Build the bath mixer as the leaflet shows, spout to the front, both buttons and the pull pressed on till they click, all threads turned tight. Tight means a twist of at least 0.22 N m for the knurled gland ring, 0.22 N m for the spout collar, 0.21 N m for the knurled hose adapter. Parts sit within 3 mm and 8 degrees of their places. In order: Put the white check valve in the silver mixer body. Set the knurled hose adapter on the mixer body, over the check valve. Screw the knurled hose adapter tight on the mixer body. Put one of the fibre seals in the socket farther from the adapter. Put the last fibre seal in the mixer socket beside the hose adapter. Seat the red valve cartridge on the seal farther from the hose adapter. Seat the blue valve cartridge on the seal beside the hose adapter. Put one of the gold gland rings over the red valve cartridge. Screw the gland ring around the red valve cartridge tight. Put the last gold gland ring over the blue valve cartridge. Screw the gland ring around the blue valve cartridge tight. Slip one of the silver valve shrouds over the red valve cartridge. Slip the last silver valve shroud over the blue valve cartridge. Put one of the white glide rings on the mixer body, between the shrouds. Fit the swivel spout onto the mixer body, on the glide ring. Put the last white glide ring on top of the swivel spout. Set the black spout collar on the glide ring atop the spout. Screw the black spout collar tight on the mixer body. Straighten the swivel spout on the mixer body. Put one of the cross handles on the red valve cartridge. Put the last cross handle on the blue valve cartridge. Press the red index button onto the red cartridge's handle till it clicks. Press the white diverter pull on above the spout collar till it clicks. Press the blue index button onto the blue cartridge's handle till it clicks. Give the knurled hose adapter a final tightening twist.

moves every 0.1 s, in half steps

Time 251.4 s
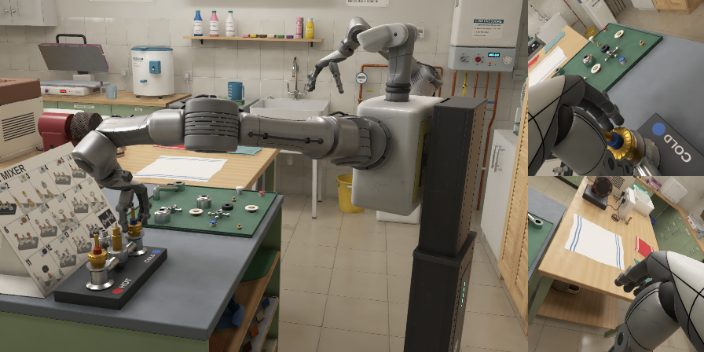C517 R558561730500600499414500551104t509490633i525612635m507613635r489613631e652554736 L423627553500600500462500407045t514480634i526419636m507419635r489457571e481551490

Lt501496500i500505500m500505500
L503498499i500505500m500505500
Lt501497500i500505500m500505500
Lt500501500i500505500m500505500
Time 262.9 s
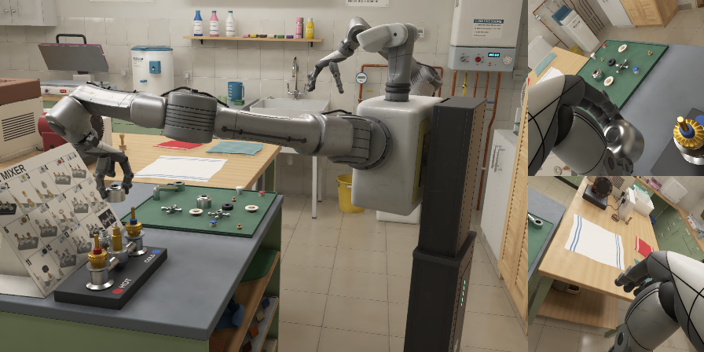C517 R558561730500600499414500551104t509490633i525612635m507613635r489613631e652554736 L407610563500600500448500414043t514478634i526419635m507419635r488453560e468551512

L499488390500438500500t501479495
L504488388500438500500t501479495
L511488390502440501500t501479495
L517488391502440501500t501479496e573474418
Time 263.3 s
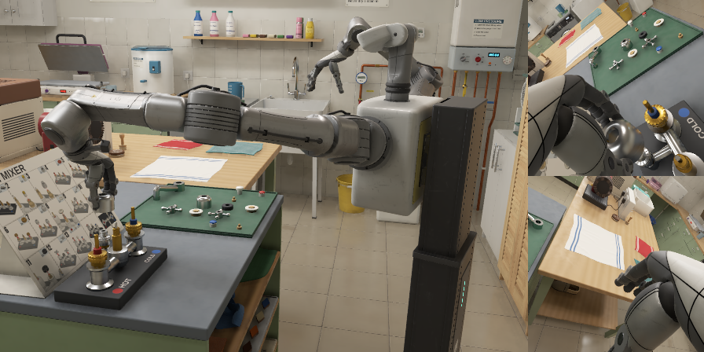C517 R558561730500600499414501551104t509490633i525612635m507613635r489613631e652554736 L407608539500600500492500400043t514478634i526419635m507419635r488453560e481547490

L520488393500440500500t501479496
L523488392500442500500t501479495i499511498
L526490394500444500500t501479495
L525490405500448500500t501479495
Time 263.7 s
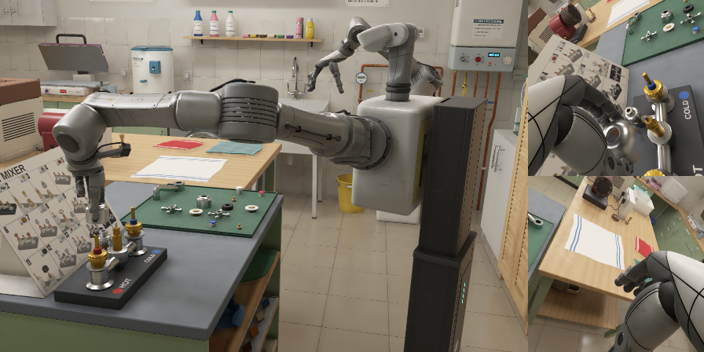C517 R558561730500600499414501551104t509490633i525612635m507613635r489613631e652554736 L412606516500600500535500406043t514478634i526419635m507419635r488453560e499542475

L520496421500456500500t501479495
L512508453499474502500t501479495
L506516487t501479495
L503516499t501479495
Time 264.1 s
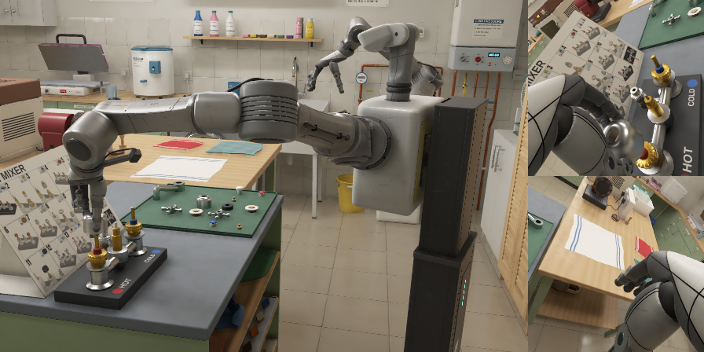C517 R558561730500600499414500551104t509490633i525612635m507613635r489613631e652554736 L414608508500600500550500413043t514478634i526419635m507419635r488453560e508541470

L502512501t501479495
L503506499t501479495
L503500499500500500500t501479495
Lt501479495
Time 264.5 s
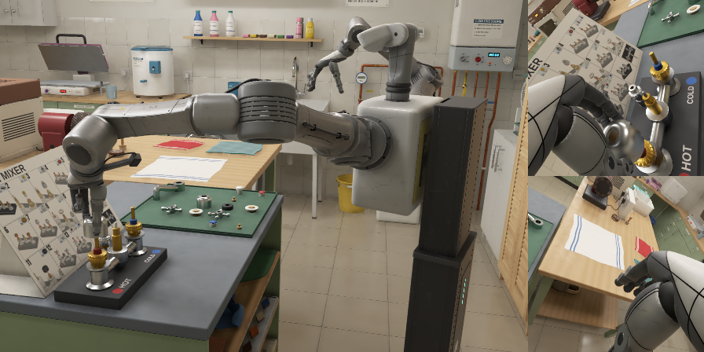C517 R558561730500600499414500551104t509490633i525612635m507613635r489613631e652554736 L414610508500600500550500413043t514478634i526419635m507419635r488453560e507541470

Lt501479495
Lt501479495
Lt501479495
L502496504t501479495
Lt501479495
Lt501479495
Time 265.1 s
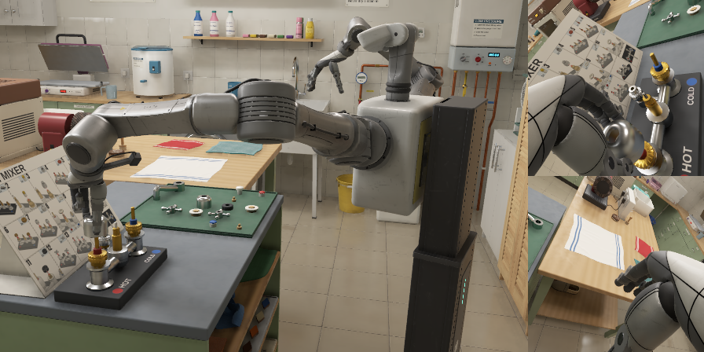C517 R558561730500600499414500551104t509490633i525612635m507613635r489613631e652554736 L414610508500600500550500413043t514478634i526419635m507419635r488453560e507541470

L502498501t501479495
Lt501479495
Lt501479495
L503500499t501479495
L501506498t501479495
L501518498501500498500t501479495
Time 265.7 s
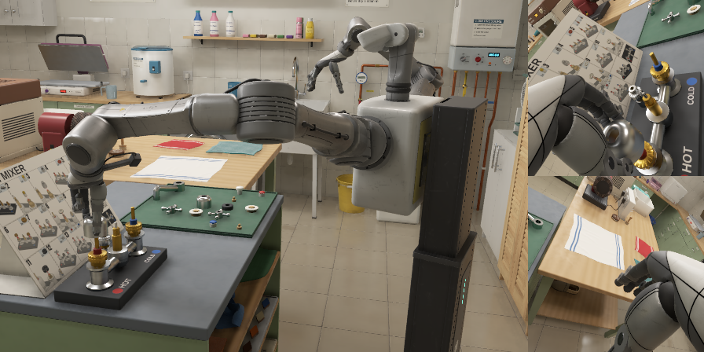C517 R558561730500600499414500551104t509490633i525612635m507613635r489613631e652554736 L413610508500600500550500413043t514478634i526419635m507419635r488453560e507541470

L500532500t501479495
L502544501t501479495
L503550499t501479495
L503546499t501479495
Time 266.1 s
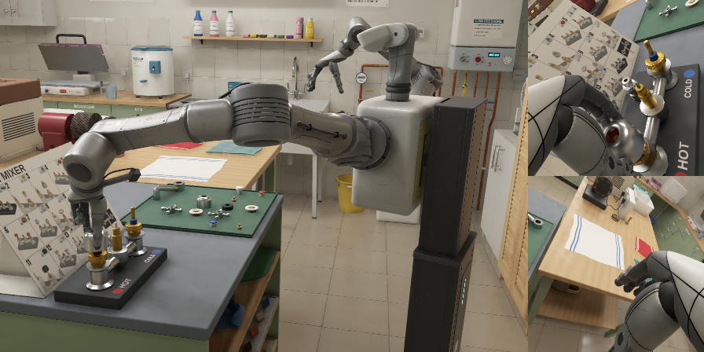C517 R558561730500600499414500551104t509490633i525612635m507613635r489613631e652554736 L413619508501600500550500413043t514478634i526419635m507419635r488453560e504543471

L503536499t501479495
L503524499t501479495
L503512499t501479495
Lt501479495
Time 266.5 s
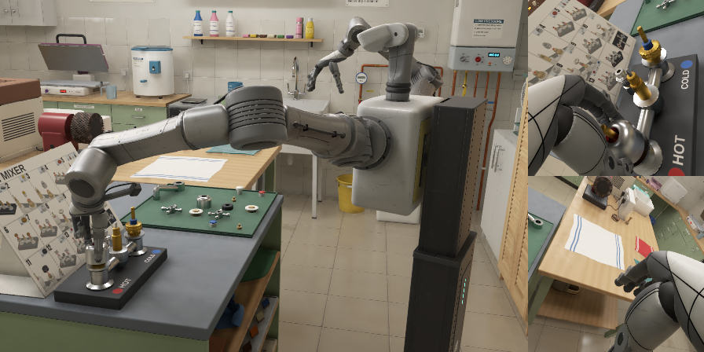C517 R558561730500600499414500551104t509490633i525612635m507613635r489613631e652554736 L413626508501600500550500413043t514478634i526419635m507419635r488453560e503544472

Lt501479495
Lt501479495
L502498501t501479495
L503502502t501479495
L503506502t501479495
L503508499t501479495
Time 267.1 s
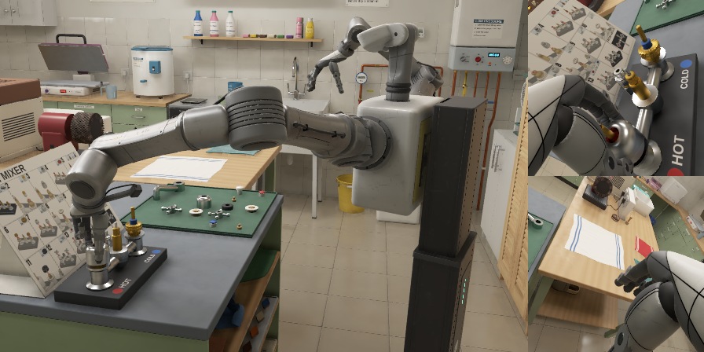C517 R558561730500600499414500551104t509490633i525612635m507613635r489613631e652554736 L413626509501600500550500413043t514478634i526419635m507419635r488453560e503544472

L503508499t501479495
Lt501479495
Lt501479495
Lt501479495
Lt501479495
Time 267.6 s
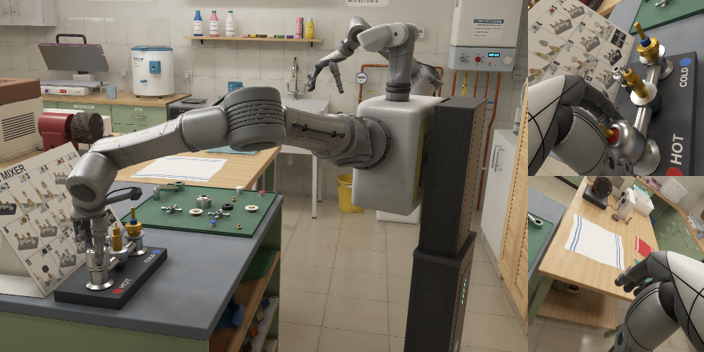C517 R558561730500600499414500551104t509490633i525612635m507613635r489613631e652554736 L413628509501600500550500413043t514479634i526419635m507419635r488453560e502544472

Lt500488498i500506499m499506499
Lt500499500i500501500m500501500
Lt500501500i500499500m500499500
hold
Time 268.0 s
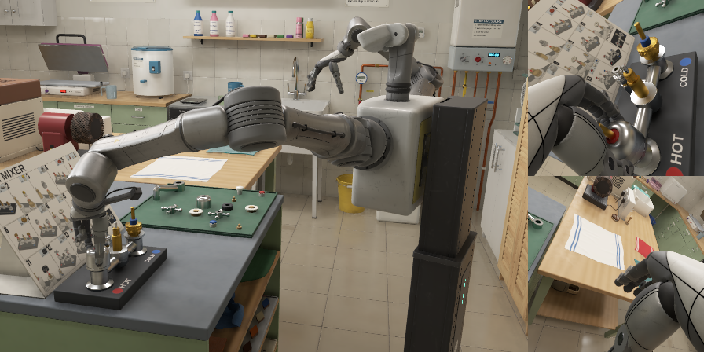C517 R558561730500600499414500551104t509490633i525612635m507613635r489613631e652554736 L413628509501600500550500413047t513481634i526418635m507418635r488453560e502544472

Lt500500499i500499500m500499500
Li500499500m500499500
Lt499504500i500495500m500495500
Lt499507500i500494500m500494500r500502505
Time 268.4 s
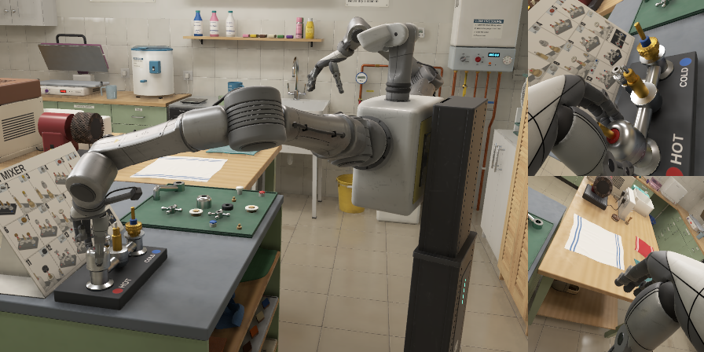C517 R558561730500600499414500551104t509490633i525612635m507613635r489613631e652554736 L413628508501600500550500413052t513483634i526414635m507414635r488454561e502544472

Lt499505500i499496500m500496500r500501506
Lr501501506
Lr501501505
Lr500502505
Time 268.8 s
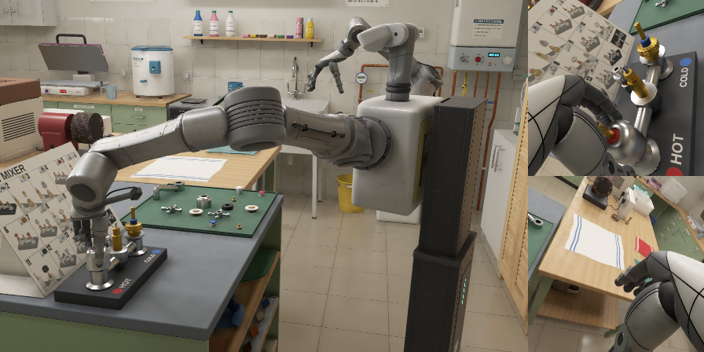C517 R558561730500600499414500551104t509490633i525612635m507613635r489613631e652554736 L413628508501600500550500413059t513487633i525412635m507412635r489456569e502544472

hold
hold
L502468501
L503434502
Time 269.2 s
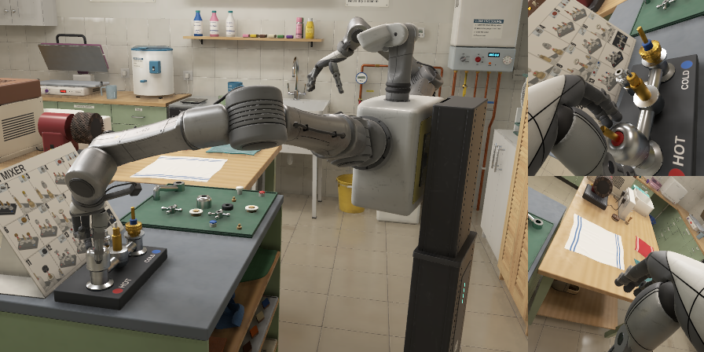C517 R558561730500600499414501551104t509490633i525612635m507613635r489613631e652554736 L413626509501600500550500413059t513487633i525412635m507412635r489457571e503544472

L505408510
L508398521500502500500
L513400541500504500500
L517414561500504500500
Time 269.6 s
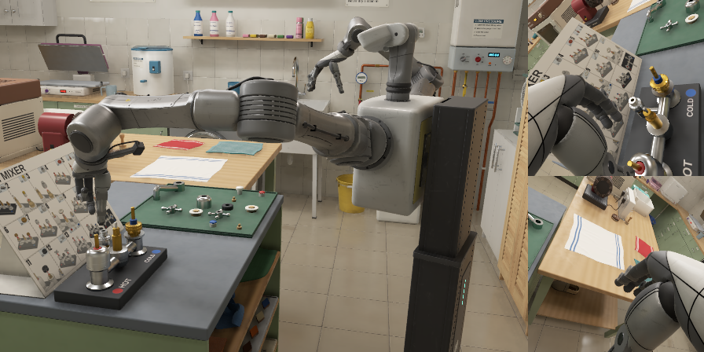C517 R558561730500600499414500551104t509490633i525612635m507613635r489613631e652554736 L415603515500600500548500413059t513487633i525412635m507412635r489457571e507541470

L522440583500506500500
L527466598500506500500
L528492604500506500500
L530512605502508501500
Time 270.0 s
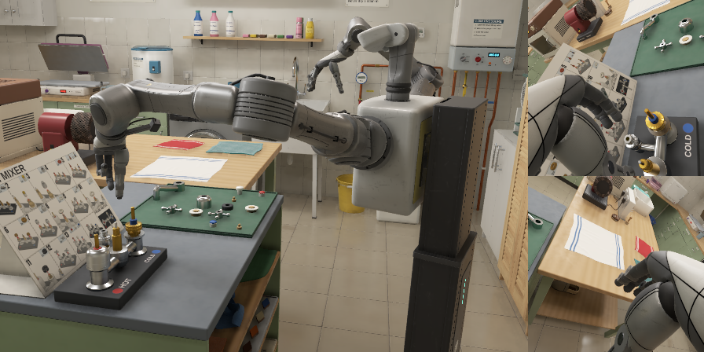C517 R558561730500600499414501551104t509490633i525612635m507613635r489613631e652554736 L420598536500600499545499410059t513487633i525412635m507412635r489457571e506540471

L530524605502508501500
L528528604503508499500
L529530602503506499500e460506527
L529530602500506500500
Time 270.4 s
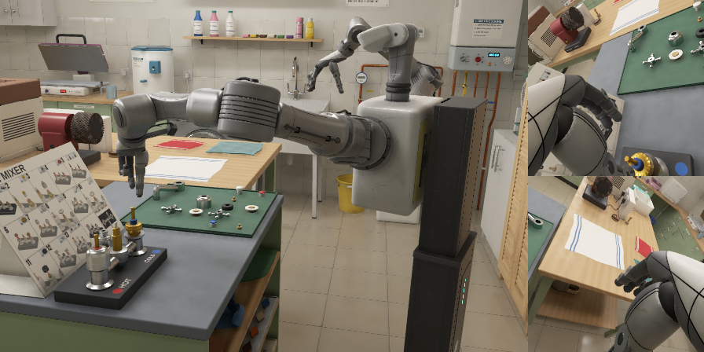C517 R558561730500600499414501551104t509490633i525612635m507613635r489613631e652554736 L426604558501600500540500408059t513487633i525412635m507412635r489457571e499541475

L528526604501508503500
L529530602502508501500
L529530602502508501500
L529530602502506501500
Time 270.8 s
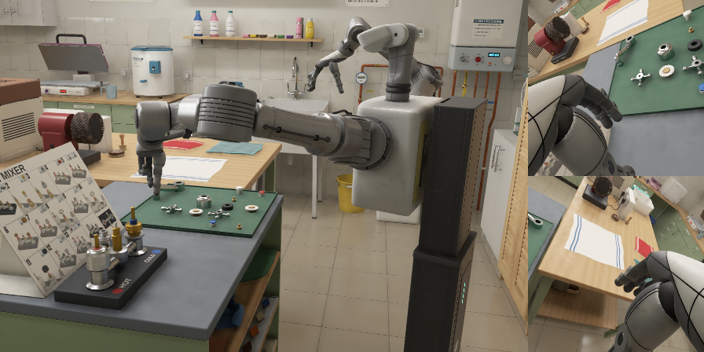C517 R558561730500600499414500551104t509490633i525612635m507613635r489613631e652554736 L432611581500600499535499406059t513487633i525412635m507412635r489457571e489544483

L529530602502506501500
L529530602502508501500e443516564
L528530601502508501500
L528528601502506501500
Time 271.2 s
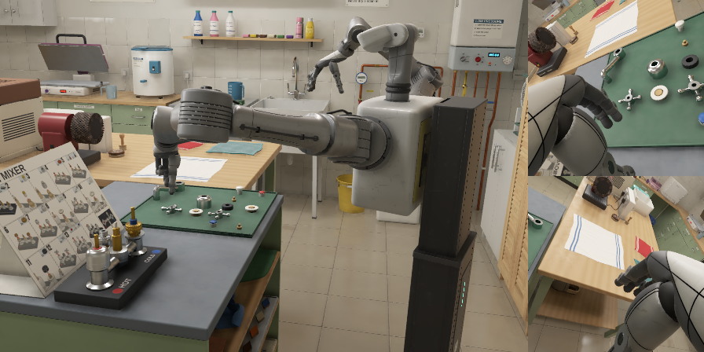C517 R558561730500600499414500551104t509490633i525612635m507613635r489613631e652554736 L437617600500600500530500405059t513487633i525412635m507412635r489457571e477547496

L528530601500506500500
L528530601502508501500
L528530601502508501500e454532587
L528530601502506501500e460528590
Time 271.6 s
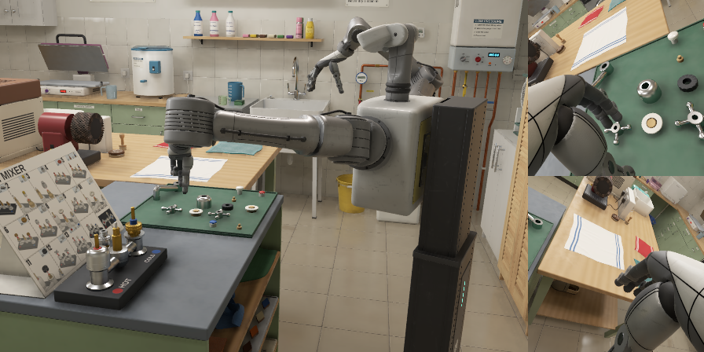C517 R558561730500600499414500551104t509490633i525612635m507613635r489613631e652554736 L444624626500600499524499403059t513487633i525412635m507412635r489457571e466554513

L528530601502506501500
L528530601502506501500
L526528600502506501500
L525528597502506501500
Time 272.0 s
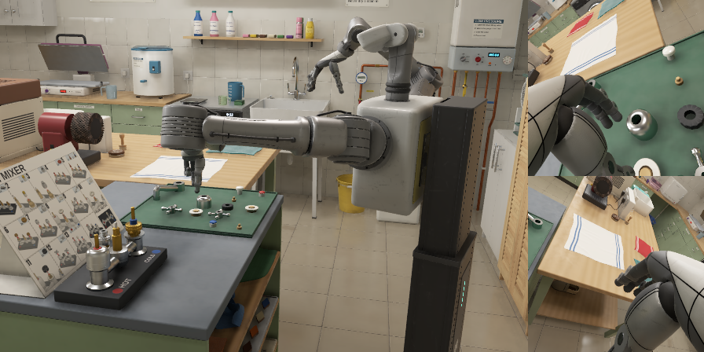C517 R558561730500600499414500551104t509490633i525612635m507613635r489613631e652554736 L450631648500600499520499402059t513487633i525412635m507412635r489457571e460561534

L522526579502506501500
L515522556502504501500e495522562
L507510527e498506534
Le499504509
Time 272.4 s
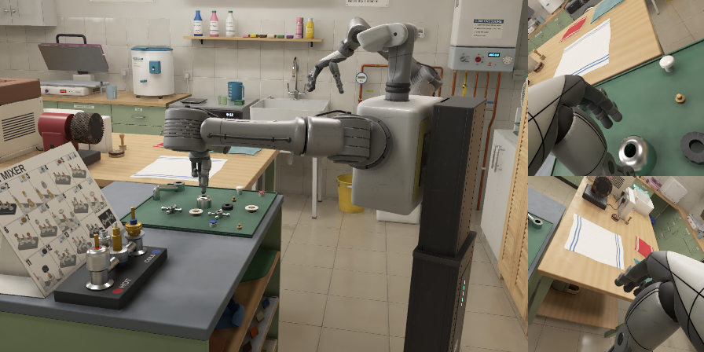C517 R558561730500600499414501551104t509490633i525612635m507613635r489613631e652554736 L453635659500600500517500402059t513487633i525412635m507412635r489457571e459565547

hold
hold
hold
hold
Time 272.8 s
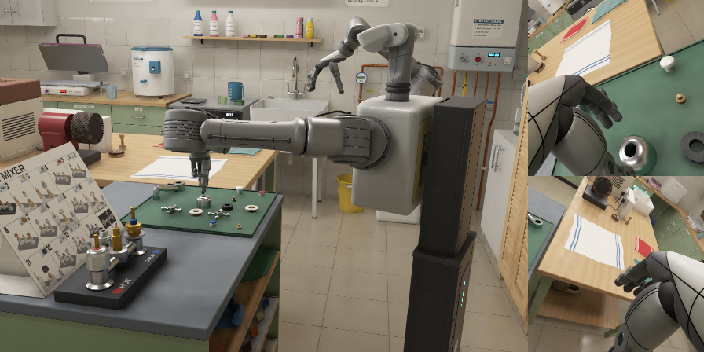C517 R558561730500600499414500551104t509490633i525612635m507613635r489613631e652554736 L453635659500600500517500402059t513487633i525412635m507412635r489457571e459565547

L499500497
L499500495
hold
hold
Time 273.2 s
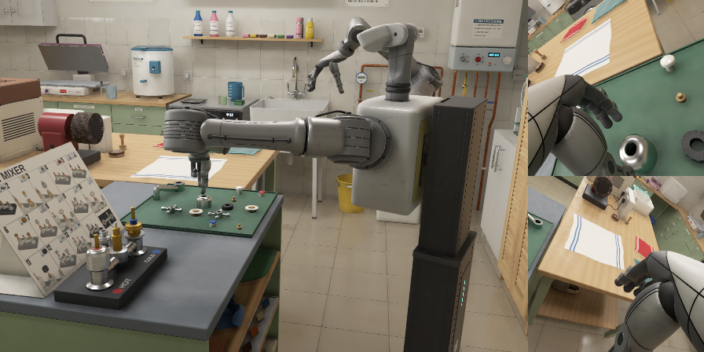C517 R558561730500600499414500551104t509490633i525612635m507613635r489613631e652554736 L453635658500600500517500402059t513487633i525412635m507412635r489457571e459565546

hold
L502520497
L502540497
L502548497
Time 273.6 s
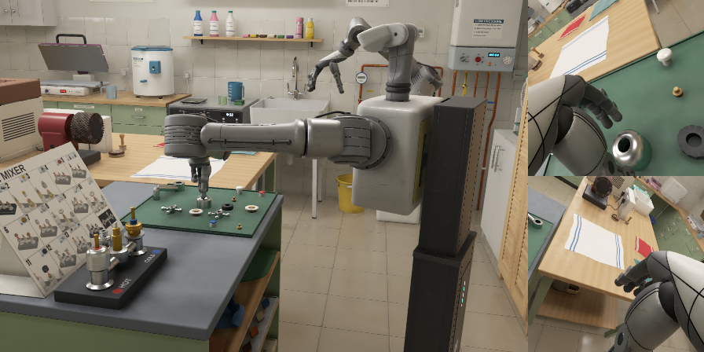C517 R558561730500600499414500551104t509490633i525612635m507613635r489613631e652554736 L453640658500600500517500402059t513487633i525412635m507412635r489457571e459569547

L502540497
L502532497
L499520497
L502510497
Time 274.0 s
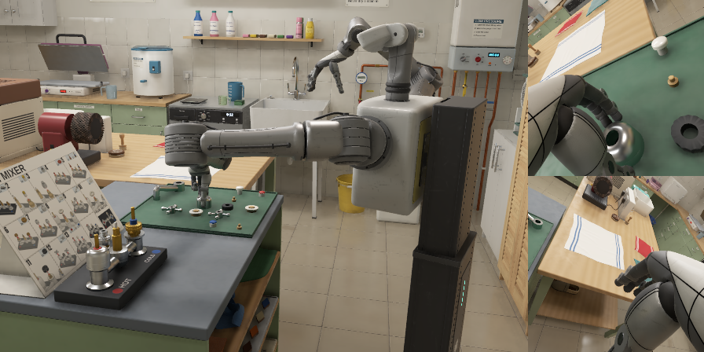C517 R558561730500600499414500551104t509490633i525612635m507613635r489613631e652554736 L453647658500600500518500402059t513487633i525412635m507412635r489457571e459574547

L502502497
hold
Lt500498500i500502500m500501500
Lt501495501i500505500m500505500
hold
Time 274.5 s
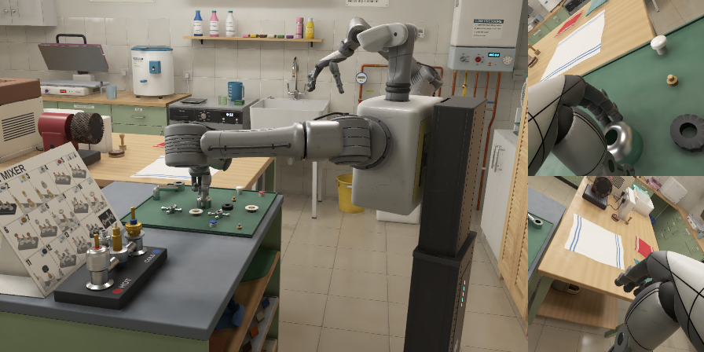C517 R558561730500600499414500551104t509490633i525612635m507613635r489613631e652554736 L453647658500600500517500402055t513485634i525414635m507414635r489457571e459574547

Lt501495500i500505500m500505500
Lt501496500i500505500m500505500
Lt501496500i500505500m500505500
Lt500498500i500501500m500501500
Lt501489498i500504499m500504499r500499498
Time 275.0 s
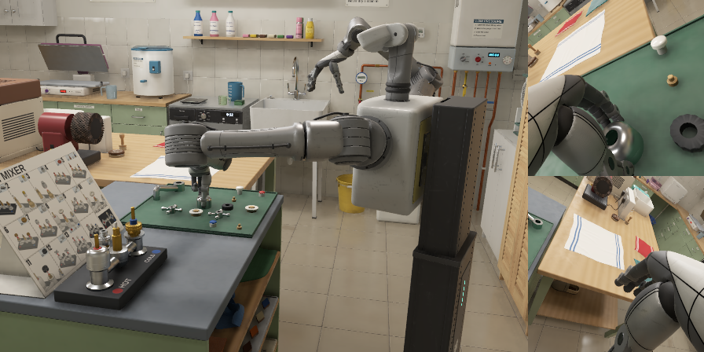C517 R558561730500600499414500551104t509490633i525612635m507613635r489613631e652554736 L453647658500600500517500402046t513482634i525419635m507419635r489457571e459574547

Lt501480496i499507499m500507498r501500497
Lt502478495i499509498m499509497r500500497
L501496498t502478496i499512498m499512497r500500497
L501484498t501479496r500500497
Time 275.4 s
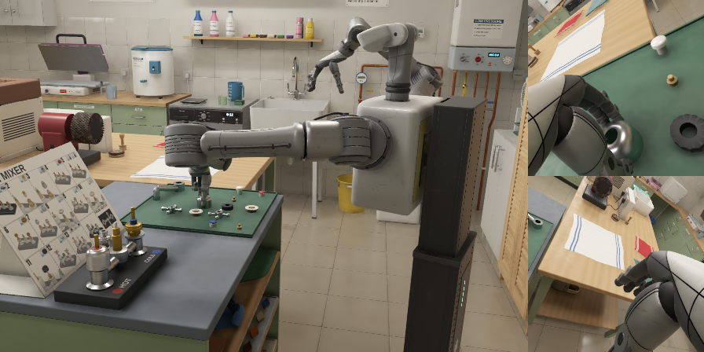C517 R558561730500600499414500551104t509490633i525612635m507613635r489613631e652554736 L453647658500600500518500402044t514479634i525419635m507419635r489457568e459574547

L501470498t501479496r500500497
L501464498t501478495r500499497
L502468497t501478495m500510497r500499497e499474502
L500480496t501478495r500499497
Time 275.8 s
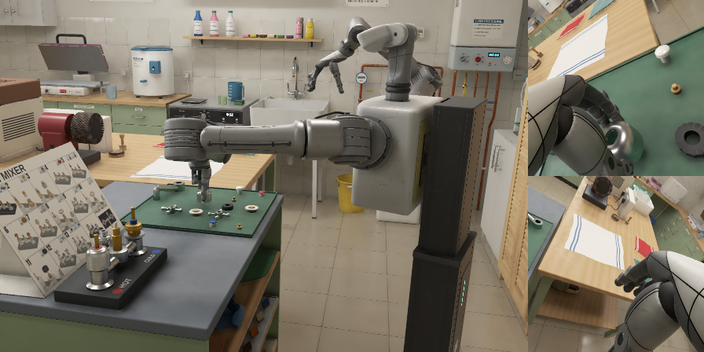C517 R558561730500600499414500551104t509490633i525612635m507613635r489613631e652554736 L453641658500600500517500402043t514479634i526420635m506420635r489456563e459570547

Lt501478495
Lt501478495r500499498
L501498498t501478495
L501494498t501478495r500498499
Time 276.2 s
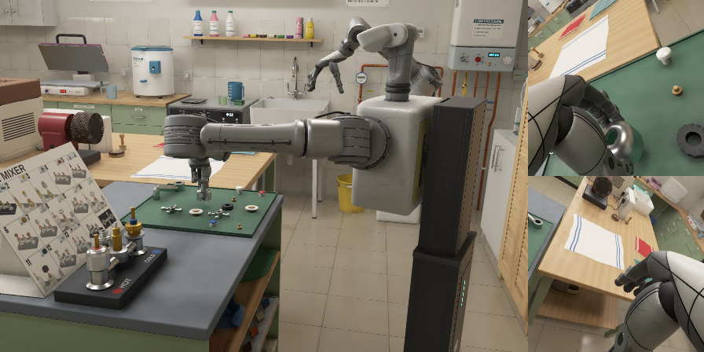C517 R558561730500600499414500551104t509490633i525612635m507613635r489613631e652554736 L453640658500600500518500402043t514479634i526420635m507420635r489454561e459569547

L500472493t501478495
L497452482500498500500t501478495
L489452449500490500500t501478495
L478464417500480500500t501478495
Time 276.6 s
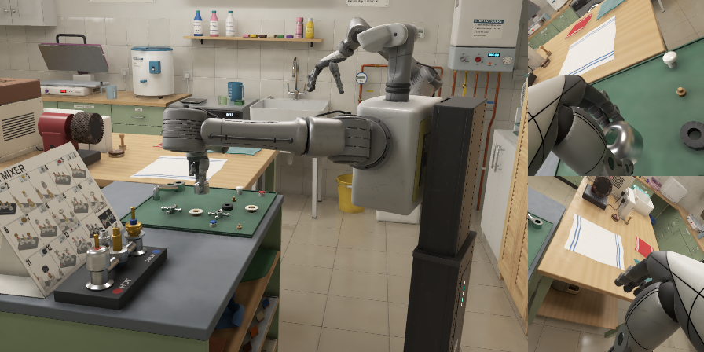C517 R558561731500600499414501551104t509490633i525612635m507613635r489613631e652554736 L452633654500600500521500402043t514479634i526420635m507420635r489453560e459564541

L472470399500476500500t501478495
L470472395500476500500t501478495e520472409
L472470399501476498500t501478495
L474470400500478500500t501478495
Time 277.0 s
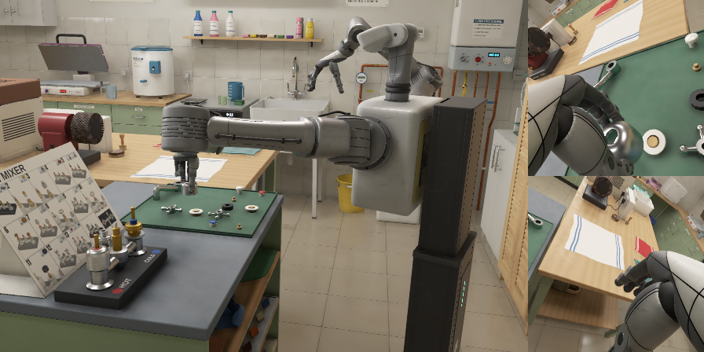C517 R558561730500600499414500551104t509490633i525612635m507613635r489613631e652554736 L445626629500600501540501408043t514479634i526420635m507420635r489453560e463559521

L474472400498478499500t501478495
L472474399498476499500t501478495
L472472399500476500500t501478495
L472472399500476500500t501478495
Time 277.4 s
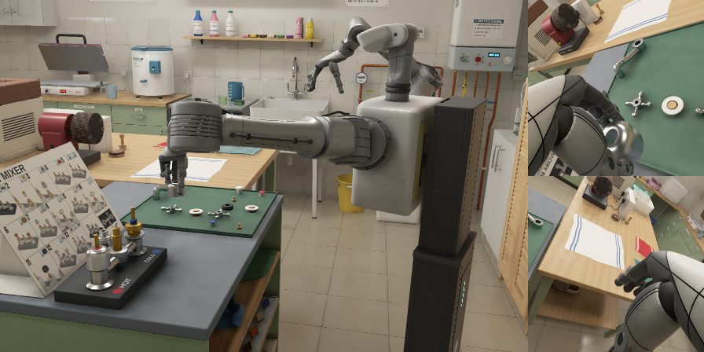C517 R558561730500600499414500551104t509490633i525612635m507613635r489613631e652554736 L439621611499600501553501415043t514479634i526420635m507420635r489453560e472554503

L472472399498476499500t501478495
L474472400498478499500t501478495e549466443
L472470399500478500500t501478495
L474470400500476500500t501478495
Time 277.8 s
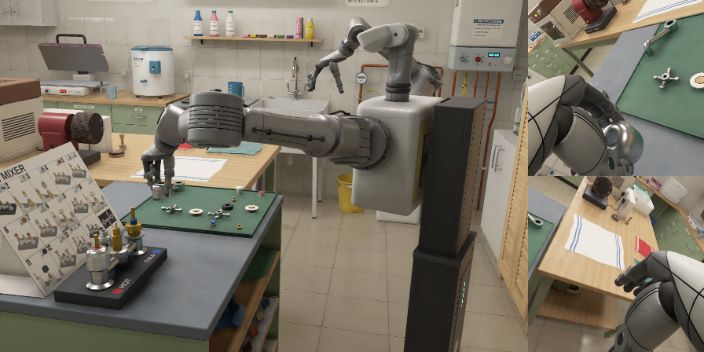C517 R558561730500600499414500551104t509490633i525612635m507613635r489613631e652554736 L433615589500600501567501426043t514479634i526420635m507420635r489453560e483548488

L474472400498476499500t501478495
L473472402498476499500t501478495
L471472401500476500500t501478495
L473472402499478502500t501478495
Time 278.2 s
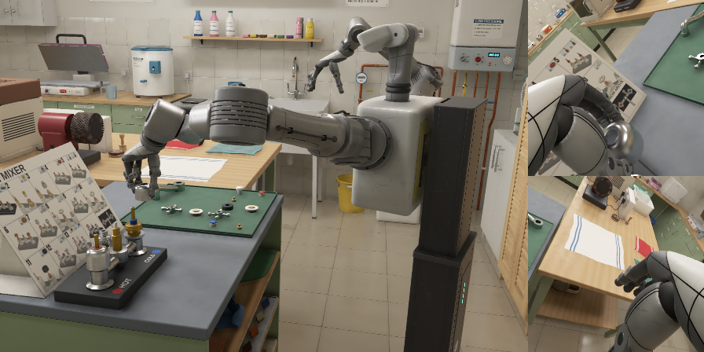C517 R558561730500600499414500551104t509490633i525612635m507613635r489613631e652554736 L426608565500600501581501441043t514479634i526420635m507420635r489453560e495544478

L478478412497480501500t501478495
L482486429498482499500t501478495
L490500459t501478495
L497512486t501478495
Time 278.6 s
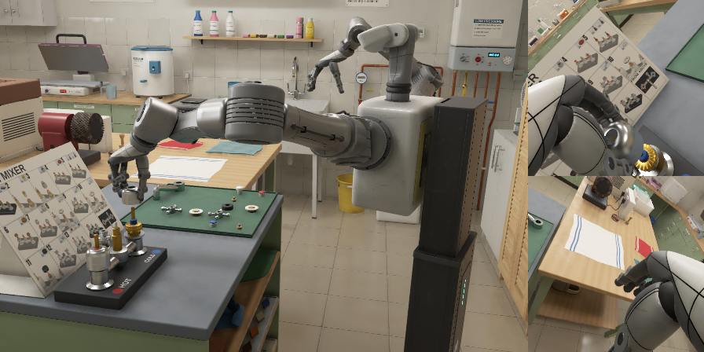C517 R558561730500600499414500551104t509490633i525612635m507613635r489613631e652554736 L422607553500600501586500449043t514479634i526420635m507420635r489453560e502542473

L500516500t501478495
L502512501t501478495
L503506499t501478495
Lt501478495
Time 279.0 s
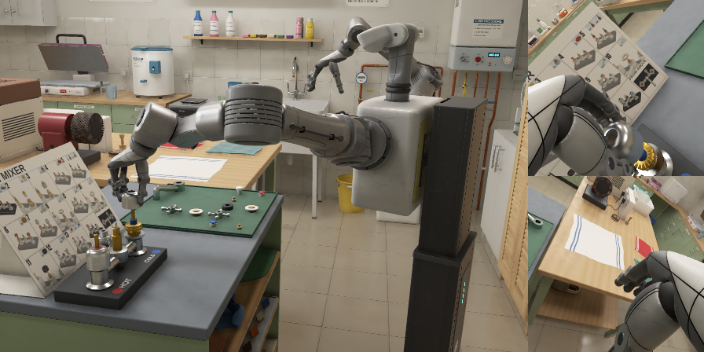C517 R558561730500600499414500551104t509490633i525612635m507613635r489613631e652554736 L422609553500600500586500449043t514479634i526420635m507420635r489453560e501543473

Lt500478495
Lt500478495
Lt500478495
Lt500478495
L503498499t500478495
L504498500t500478495
Lt500478495
Lt500478495
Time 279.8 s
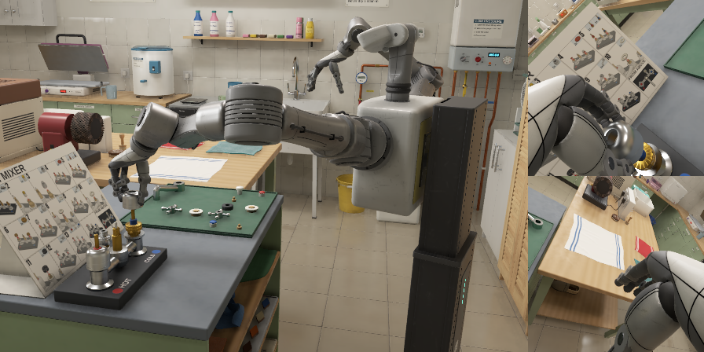C517 R558561730500600499414500551104t509490633i525612635m507613635r489613631e652554736 L422610553500600500586500449043t514479634i526420635m507420635r489453560e501543473

Lt500478495
Lt500478495
L501502498t500478495
L501508498t500478495
L500520500t500478495
L500534500t500478495
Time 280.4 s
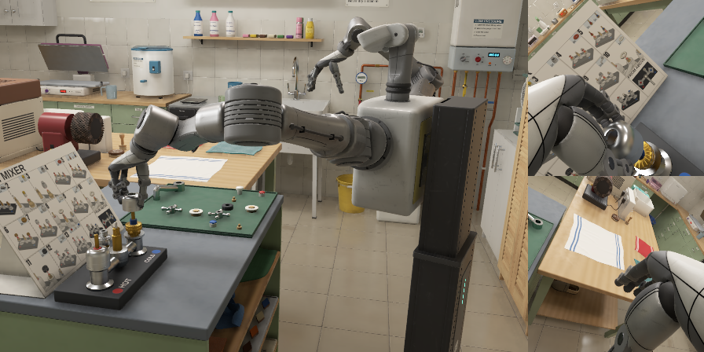C517 R558561730500600499414500551104t509490633i525612635m507613635r489613631e652554736 L422612553500600500586500449043t514479634i526420635m507420635r489453560e501543473

L501544498t500478495
L503548499t500478495
L503544499t500478495
L503538499t500478495m500510497
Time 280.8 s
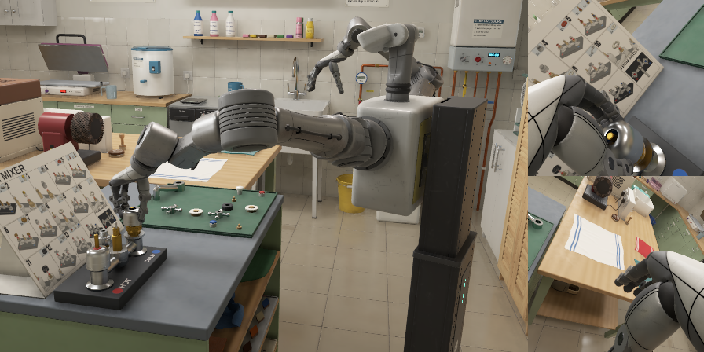C517 R558561730500600499414500551104t509490633i525612635m507613635r489613631e652554736 L422622553500600500586500449043t514479634i526420635m507420635r489453560e499546474

L501526498t500478495
L501510498t500478495
Lt500478495
Lt500478495
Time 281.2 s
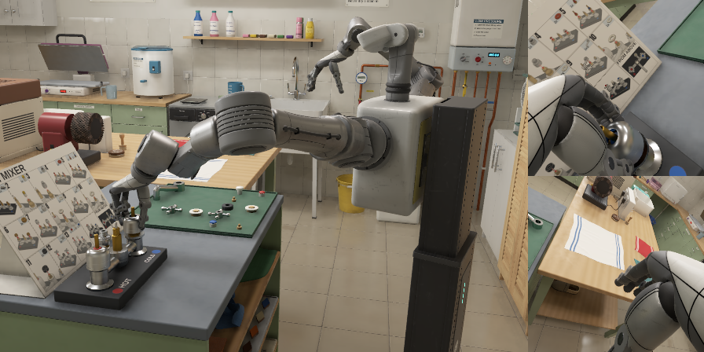C517 R558561730500600499414500551104t509490633i525612635m507613635r489613631e652554736 L422626553500600500586500449043t514479634i526420635m507420635r489453560e498547474

Lt500478495
L503500499t500478495
L502504501t500478495
L502506501t500478495
L503508499t500478495
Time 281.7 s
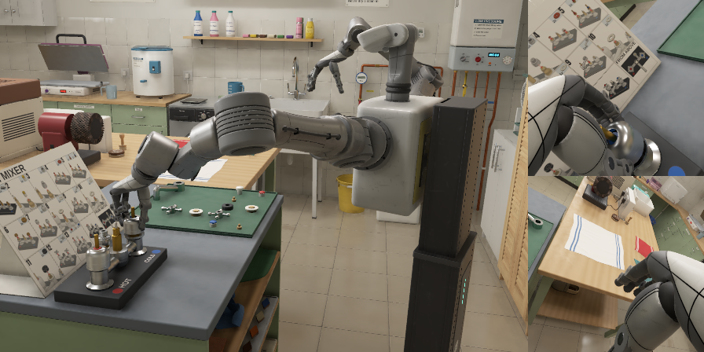C517 R558561730500600499414500551104t509490633i525612635m507613635r489613631e652554736 L422627553500600500586500449043t514479634i526420635m507420635r489453560e497547475

L503506499t500478495
L503502499t500478495i498511498
Lt500478495
Lt500478495
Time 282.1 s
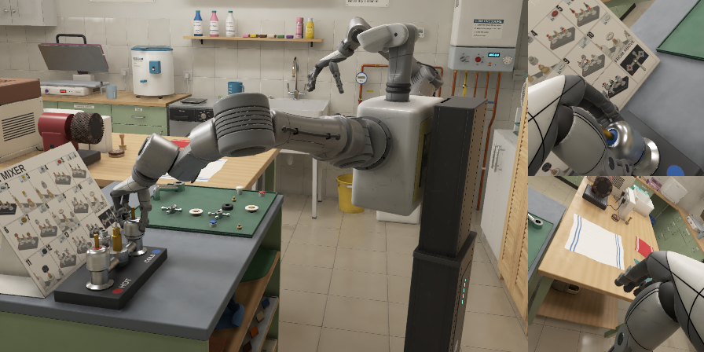C517 R558561730500600499414500551104t509490633i525612635m507613635r489613631e652554736 L422628553500600500586500449043t514479634i525420635m507420635r489453560e497547475

Lt500478495
Lt500489498i500506499m500505498
Lt500499500i501500500m500501500
Lt500501500i500499500m500499500
hold
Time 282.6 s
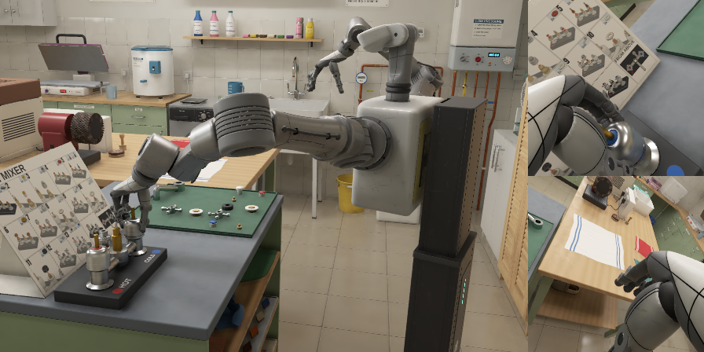C517 R558561730500600499414500551104t509490633i525612635m507613635r489613631e652554736 L422628553500600500586500449046t513481634i526419635m507419635r489453560e497547475

Lt500500499i499499500m500499500
Lt500501500i500499500m500499500
Lt499504500i500495500m500495500
Lt499505500i500494500m500494500r500502505
